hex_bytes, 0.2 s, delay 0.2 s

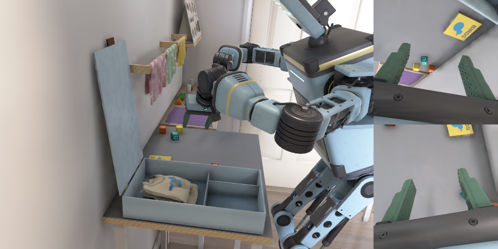R 100 444 1348, -34 75 -56, -94 -33 13, 59. L 48 431 1051, -19 88 43, -98 -12 -18, 69. Base. Camera 648, 1 38 92, 100 -4 0

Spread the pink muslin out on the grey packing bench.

88F86686076F83A79B7597C284B82676D71994D6C9800800800
